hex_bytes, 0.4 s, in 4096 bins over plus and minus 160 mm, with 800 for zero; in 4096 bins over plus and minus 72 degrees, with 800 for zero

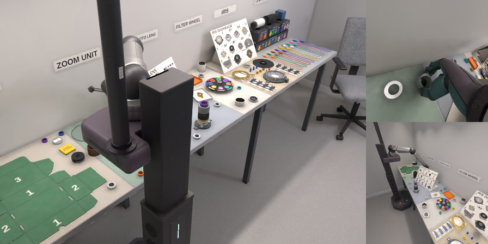R -351 1033 1599, 0 100 0, 6 0 100, 37, tips 15 20 124, 24 72 125, 6 71 125, -10 40 63, -21 40 56. Base. Camera 1056, 2 57 82, 100 -3 0

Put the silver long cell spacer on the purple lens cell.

6E1769442800800800C5D8008008008008008008008008008017FF7E07F88017EE800800800
